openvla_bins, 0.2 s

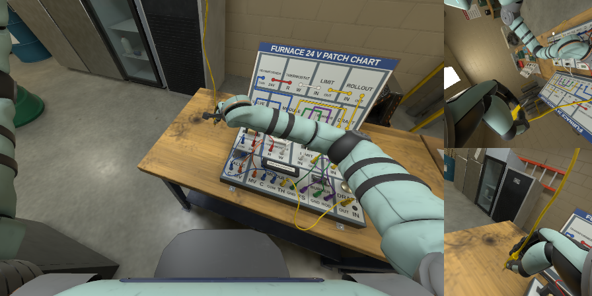R -23 -113 583, -35 40 84, 6 -89 45, 5, tips 14 28 104, 20 48 106, 5 44 105. L -60 -316 232, 51 -30 80, -81 -47 34, 3, tips 15 -28 90, 15 -48 92, 5 -38 52. Base. Head 0 49. Camera 587, 0 -59 -80

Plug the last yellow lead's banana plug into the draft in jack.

127 128 129 128 128 128 0 128 128 128 128 128 128 128 128 128 126 128 129 128 128 128 0 128 128 128 128 128 128 128 128 128 126 125 126 128 128
